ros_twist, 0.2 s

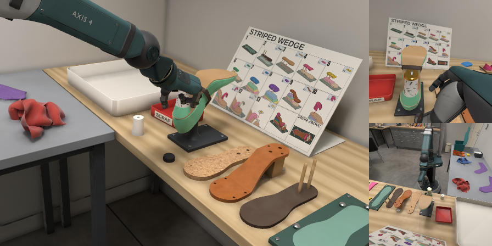R 714 -98 949, 36 36 -86, 70 -71 0, 36, tips 15 12 124, 15 82 125, 6 43 74. Camera -38 -565 1326, 77 46 -44, 54 -84 8

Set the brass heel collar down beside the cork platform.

twist: {linear: {x: 0.046, y: 0.000, z: 0.150}, angular: {x: 0.37, y: -0.41, z: -0.38}}
gripper: {position: 0.036}
thumb: {thumb_x: 0.000, thumb_y: 0.000, thumb_z: 0.000}
index: {index_x: 0.000, index_y: 0.000, index_z: 0.000}
middle: {middle_x: 0.000, middle_y: 0.000, middle_z: 0.000}
